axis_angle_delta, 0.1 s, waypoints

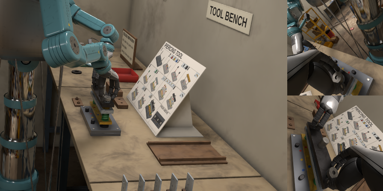R 294 -177 968, 0 -1 -100, 89 45 0, 32, tips 16 23 125, 24 70 125, 6 70 125. L 325 9 970, 0 1 -100, 52 85 1, 31, tips 15 -23 124, 24 -69 125, 7 -69 125. Base. Camera -370 -1679 1520, 46 83 -31, 89 -44 12

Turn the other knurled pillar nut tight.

right position: -0.1 0.0 0.0; rotation: 0.01 0.02 1.00 35.3; gripper: 3.3; thumb: -0.1 0.0 0.0; index: 0.0 -0.1 0.0; middle: 0.0 0.0 0.0
left position: 0.0 -0.1 0.0; rotation: -0.02 0.00 1.00 36.6; gripper: 3.2; thumb: 0.0 0.0 0.0; index: 0.0 -0.1 0.0; middle: 0.0 -0.2 0.0
base: 0.0 0.0 0.0
